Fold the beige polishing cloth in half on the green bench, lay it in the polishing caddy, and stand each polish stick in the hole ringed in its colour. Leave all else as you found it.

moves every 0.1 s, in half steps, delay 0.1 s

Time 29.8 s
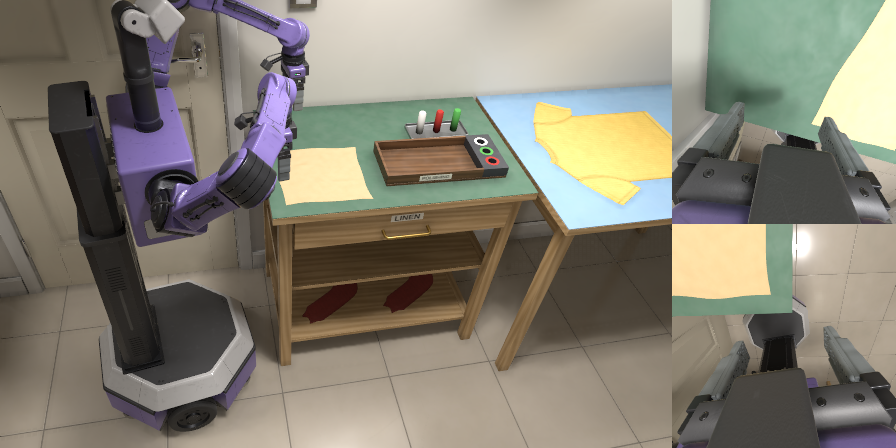C543 R478729543500600500535500406094e470670459 L482739637500600500535500406094e402661639

hold
B500500498
B500500494
B500500488
B500500481
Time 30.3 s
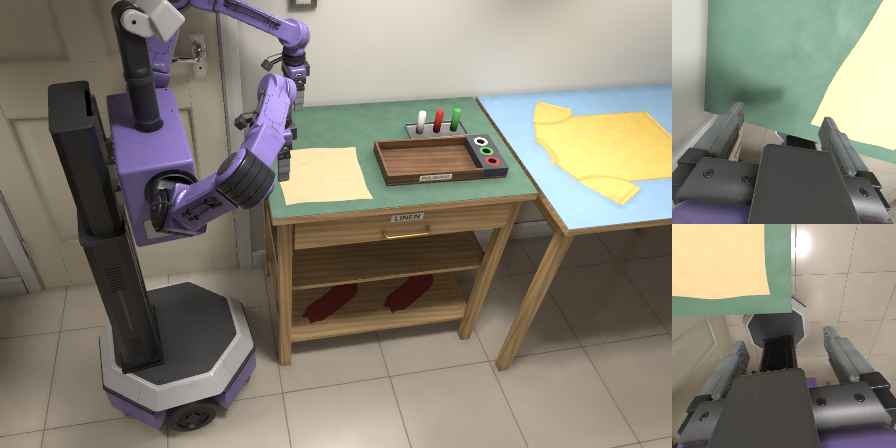C543 R478729542500600500534500406094e469670459 L483739636500600500534500406094e402661639

B500500474
R500500498 B500500468
L502500498 B500500462
B500500457
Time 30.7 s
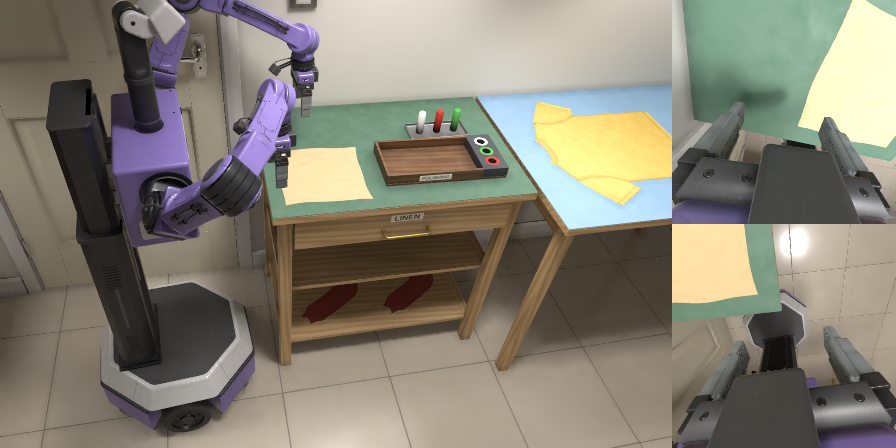C543 R478729535500600500526500404094e463670453 L491739629500600500526500404094e409661638

B500500452
B500500446
B500500441
B500500436
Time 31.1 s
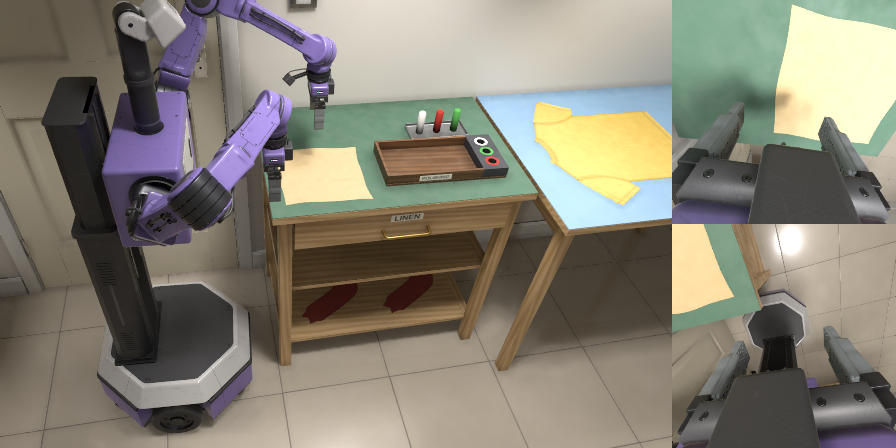C543 R476729521500600500512500401094e451670443 L503739612500600500512500401094e423661634

R500500498 L500498498 B500500433
B500500428
B500500425
B500500421
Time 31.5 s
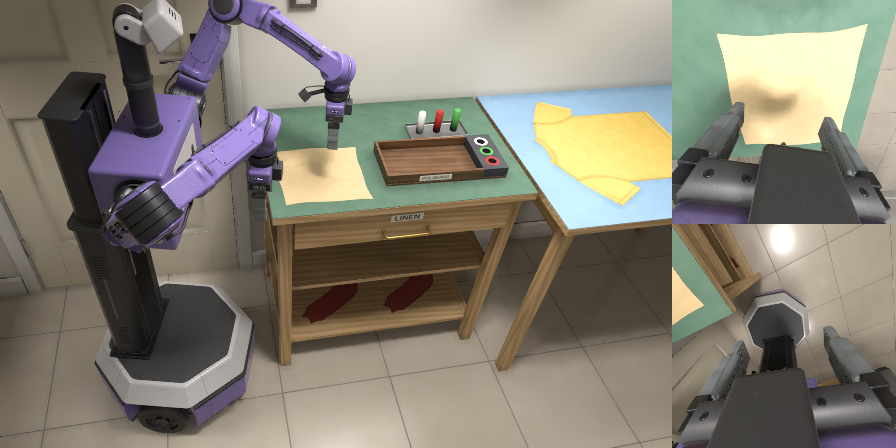C543 R471729504500600500492500400094e431670433 L515739588500600500492500400094e441661625

B500500419
B500500416
R498500500 B500500415
B500500413
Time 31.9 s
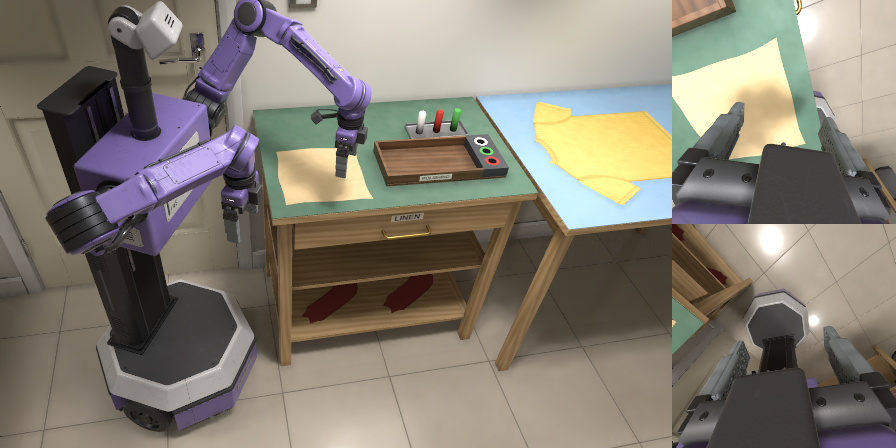C543 R460729485500600500468500405094e405670426 L523739556500600500468500405094e460661611

L498500498 B500500412
B500500411
B500500411
L500500500 B500500411
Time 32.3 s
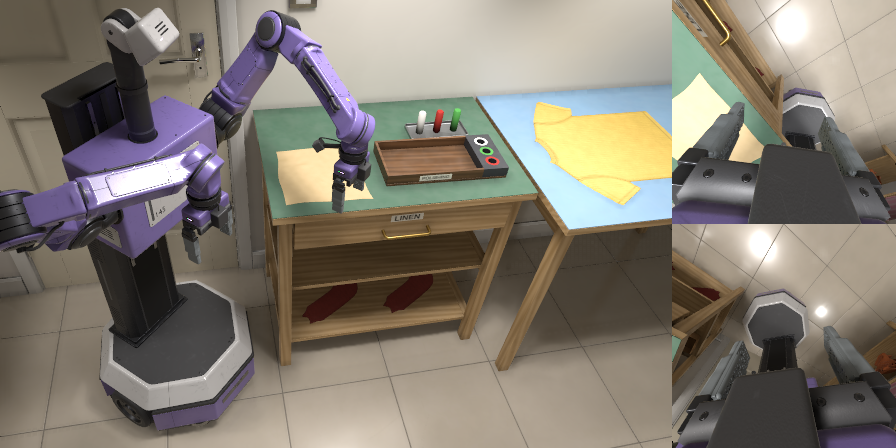C543 R444729469500600500445500416094e375670425 L523739521500600500445500416094e475660590

B500500412
B500500414
B500500416
B500500418
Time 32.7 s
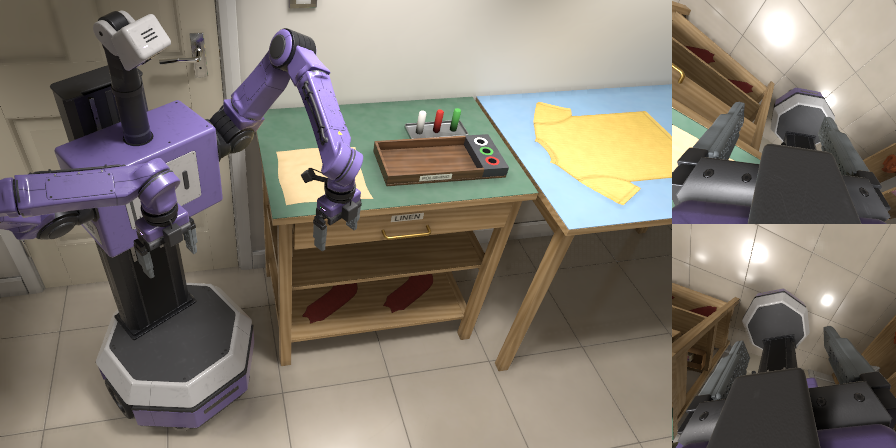C543 R424729457500600500426500433094e347670432 L514739487500600500426500433094e485661566

B500500420
B500500423
B500500427
L500500502 B500500431
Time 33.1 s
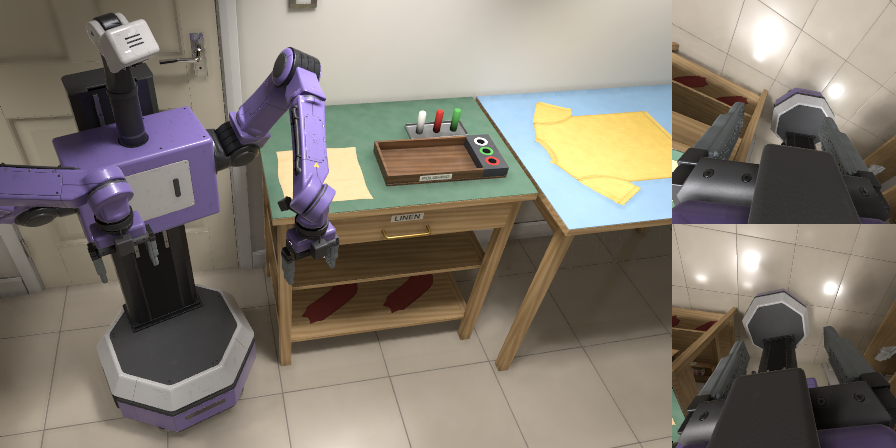C543 R405729451500600500412500452094e323670445 L499739460500600500412500452094e489661543

B500500435
B500500440
B500500445
B500500450
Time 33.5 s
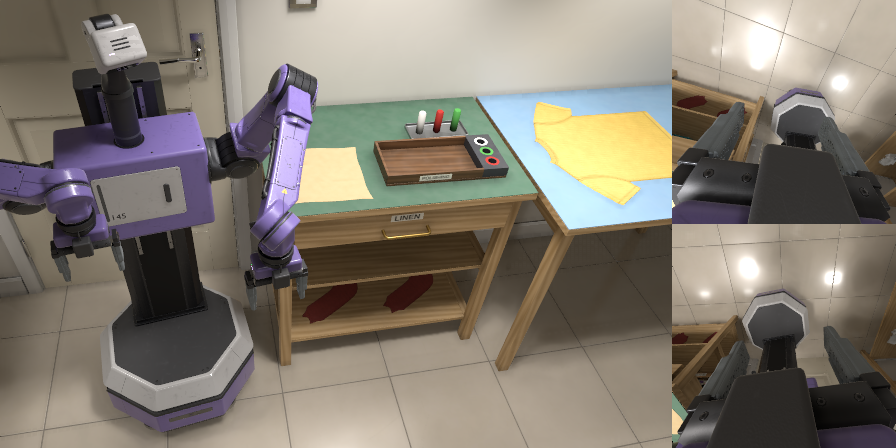C543 R388729449500600500405500469094e306670459 L482739441500600500405500469094e488660523

R502498500 B500500455
L502500502 B500500461
B500500467
B500500474
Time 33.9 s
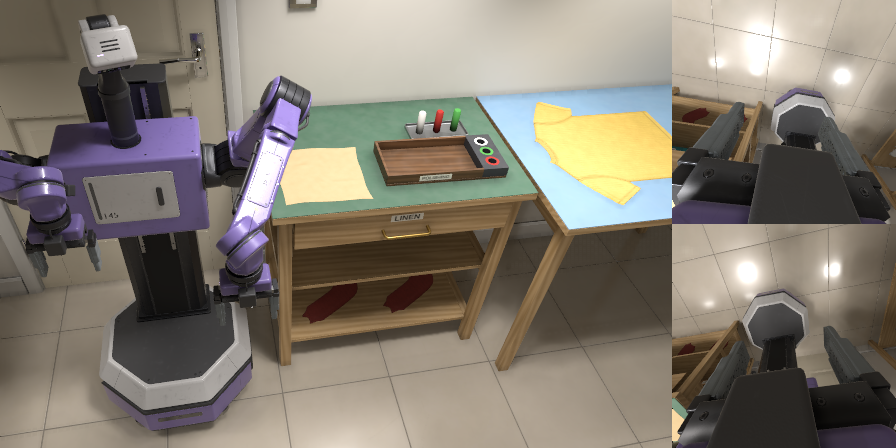C543 R377729450500600500402500481094e297670471 L469739430500600500402500481094e485660510

B500500480
B500500486
R502500500 L502498500 B500500492
B501500498
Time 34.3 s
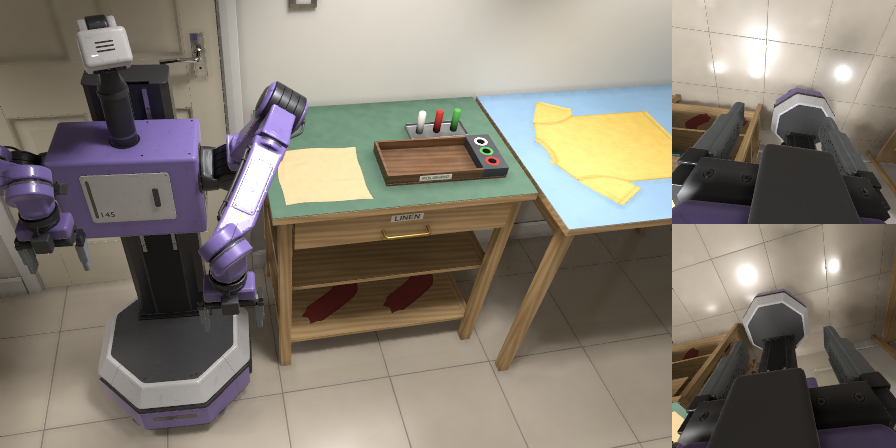C543 R372729451500600500401500486094e292670477 L463739426500600500401500486094e483660504

B503500504
L502500500 B507500510
B512500516
B517500522
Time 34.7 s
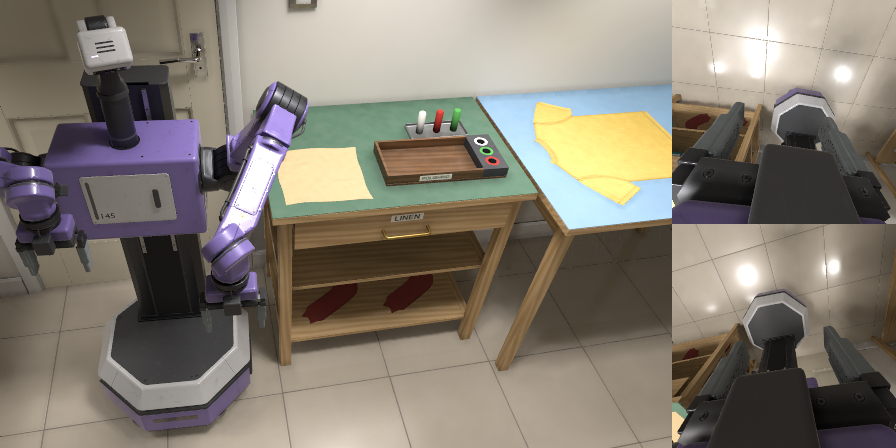C543 R374729449500600500401500485094e293670475 L465738425500600500401500485094e484660504

L502502498 B521500527
B525501533
B529501538
B533501542
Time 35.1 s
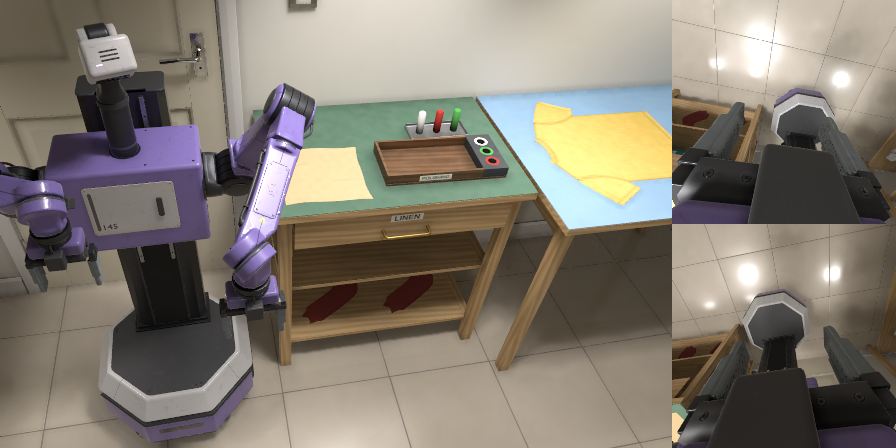C543 R383729439500600500403500476094e300670460 L477738423500600500403500477094e487660503

R502502498 L502502500 B537501546
R502502498 B541502552
B545502557
B548503560
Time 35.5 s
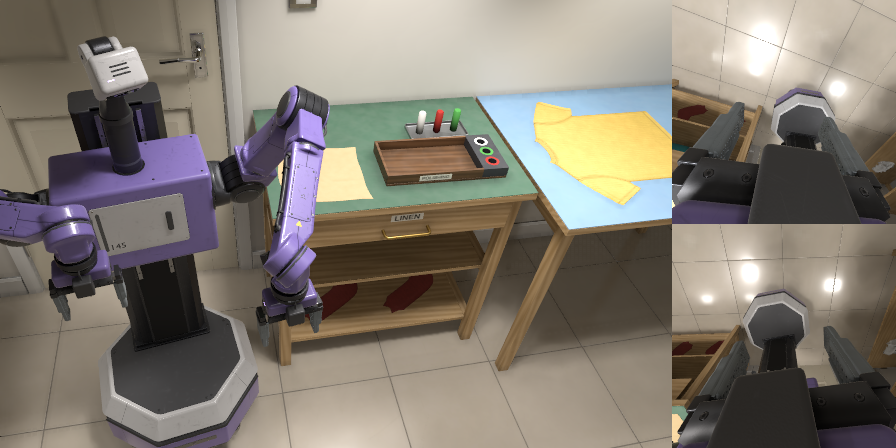C543 R400729423500600500407500463094e314670434 L495739421500600500407500463094e494660502

B551503564
B553503568
B556504570
L502500502 B559504575
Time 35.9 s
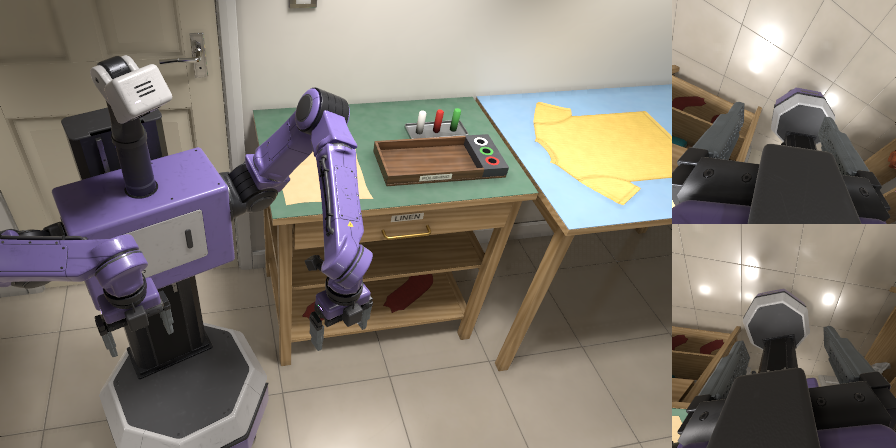C543 R427729407500600500416500446094e340670401 L521739422500600500416500446094e504660501

B562505577
B564505579
B565505581
R502498502 B566505583
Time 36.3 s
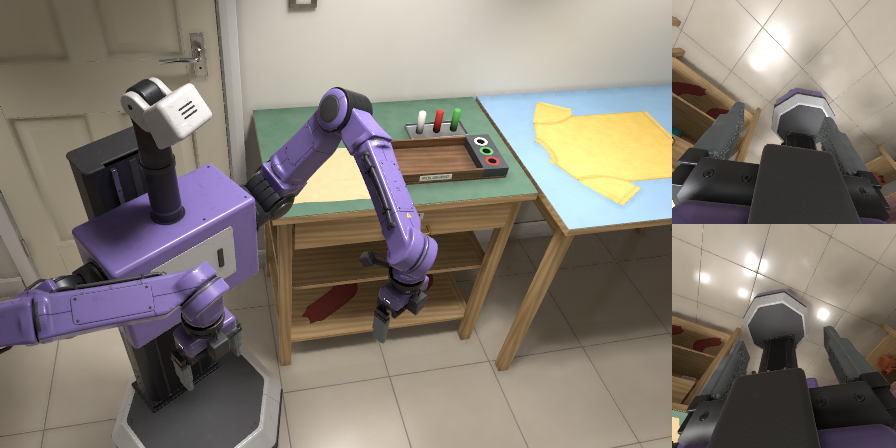C543 R463729394500600500430500428094e379670369 L551739431500600500430500428094e516660504

B568506586
B569506587
B570506587
B570506587
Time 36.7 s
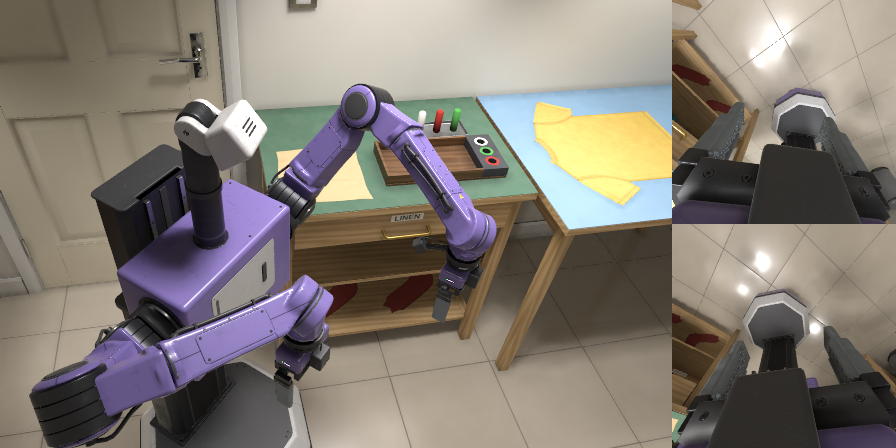C543 R505729390500600500451500413094e429670344 L580739447500600500451500413094e528660510

R500500502 B571506588
B570506588
B570506587
B569506586
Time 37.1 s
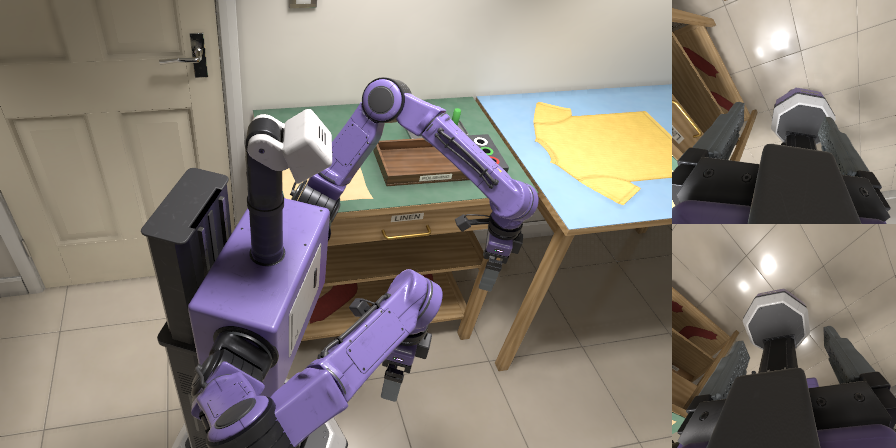C543 R548729396500600500475500403094e486670333 L605739472500600500475500403094e539660518

B569506585
B567506584
B566506582
B564506580
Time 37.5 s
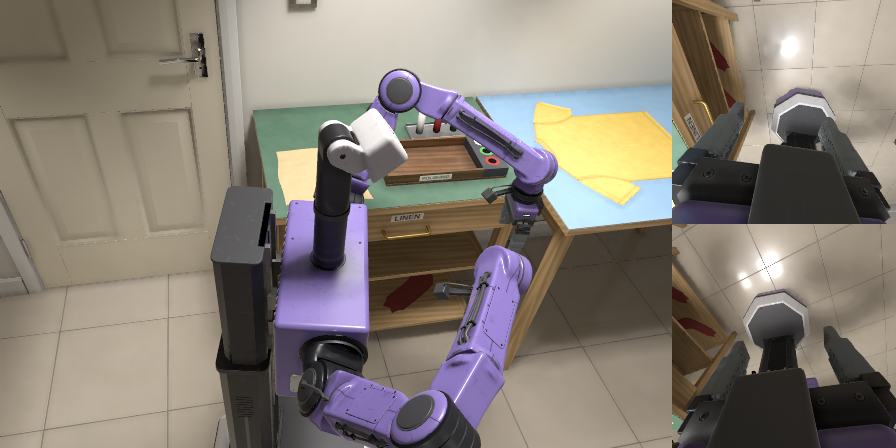C543 R586729413500600500500500400094e543670336 L623739501500600500500500400094e547660529

B562505577
B560505573
B557505570
B555505567
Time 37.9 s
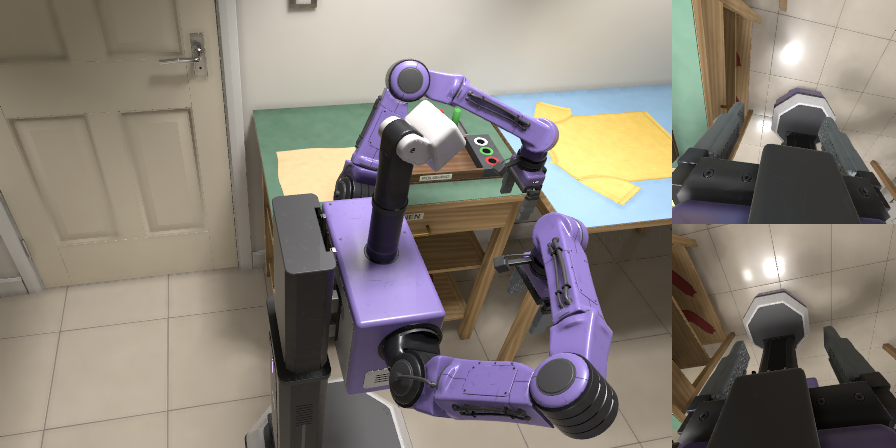C543 R616729437500600500523500403094e592670352 L632739530500600500523500403094e551660540

B552504562
B549504557
B545503553
B542503548
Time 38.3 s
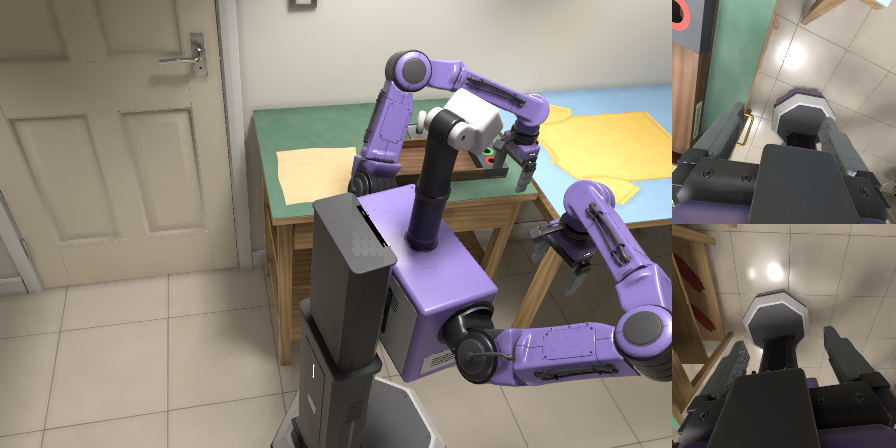C543 R636729461500600500542500409094e630670375 L633739556500600500542500409094e553660551

R498498498 L500498498 B538502543
B534502538
B530502533
B527501528
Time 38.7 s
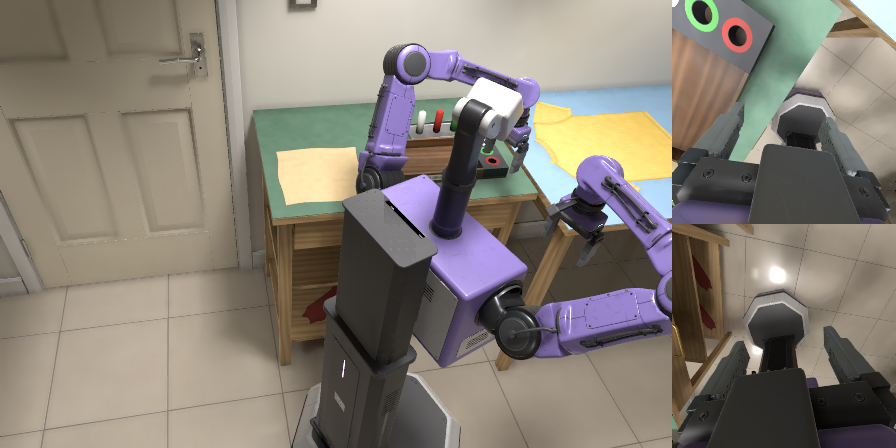C543 R648729481500600500554500416094e655670396 L632739575500600500554500416094e552660558

B522501521
B518501517
R498500496 L500498496 B514501514
B510501510
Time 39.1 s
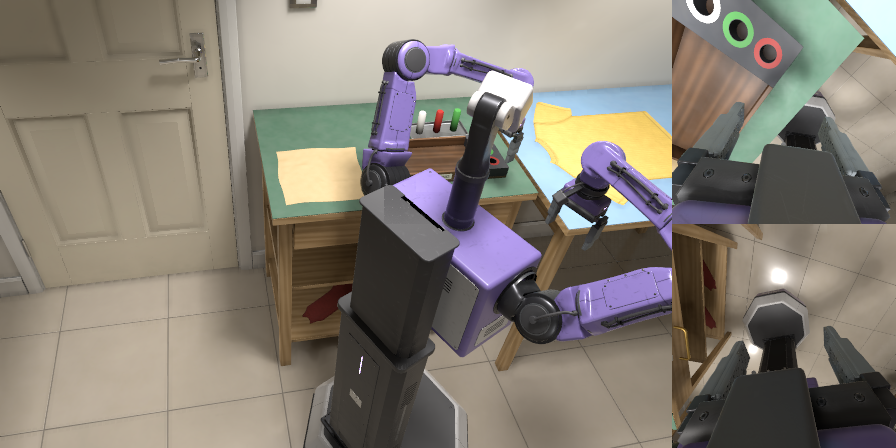C543 R653729493500600500560500420094e668670409 L630739585500600500560500420094e552660563

L500500498 B505501505
B502501504
B500501508
B501501518
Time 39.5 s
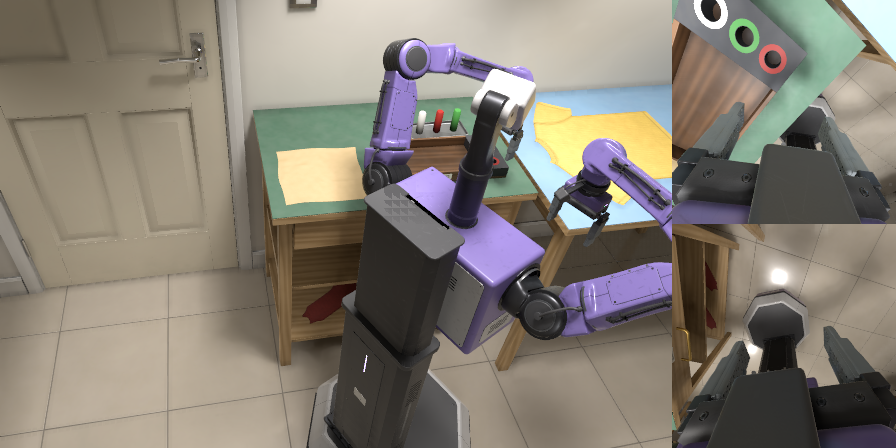C543 R655729495500600500561500421094e672670413 L631739587500600500561500421094e553660564

B502501529
R500500504 L498500504 B503501537
B503501543
B504501551
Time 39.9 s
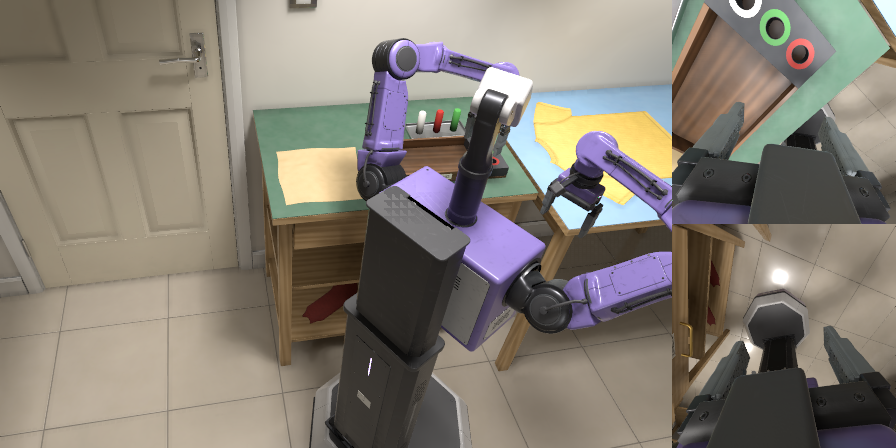C543 R652729503500600500568500427094e676670420 L620739592500600500568500427094e547660563

L498500500 B505501558
B505501564
L498502502 B506501569
R498500502 B506501574
